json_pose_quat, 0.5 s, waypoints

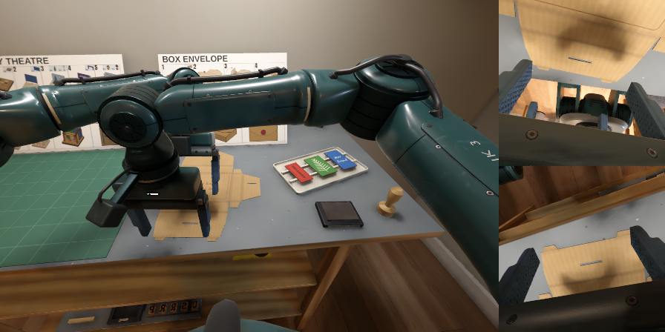R 337 100 69, -5 0 -100, 11 99 0, 98. L 436 88 70, -45 5 -89, -12 -99 0, 101. Base. Head -6 38. Camera 114 -9 373, 78 -8 -62, -10 -99 0
{"right": {"position": [0.337, 0.100, 0.069], "rotation": [0.023, -0.057, -0.998, -0.001], "gripper": 0.098}, "left": {"position": [0.436, 0.088, 0.070], "rotation": [0.012, -0.971, 0.057, 0.232], "gripper": 0.101}, "base": [0.000, 0.000, 0.000], "head": [-0.105, 0.664]}

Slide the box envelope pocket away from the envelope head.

{"right": {"position": [0.339, 0.099, 0.006], "rotation": [0.023, -0.055, -0.998, -0.004]}, "left": {"position": [0.414, 0.091, 0.009], "rotation": [0.016, -0.939, 0.052, 0.341], "gripper": 0.090}}
